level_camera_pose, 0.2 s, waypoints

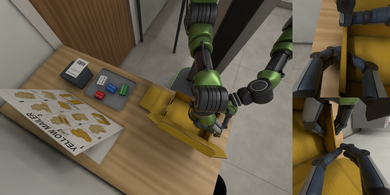R 245 570 100, 57 74 -35, 63 -67 -38, 0, tips 0 -6 146, 12 5 147, -12 12 147. L 274 641 130, -36 69 -62, -85 2 52, 3, tips 0 15 142, 12 -6 144, -12 -5 142. Base. Camera 670, -4 91 41, 100 5 0
R561643275557574465563433462000t500500500i500500500m500500500 L569660282464569438415502552003t500500500i500500500m500500500 B500500500

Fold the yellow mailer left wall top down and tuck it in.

Rt500501500i500499500m500494500 L569660282464569438415502552001t500475487i500518492m500514493
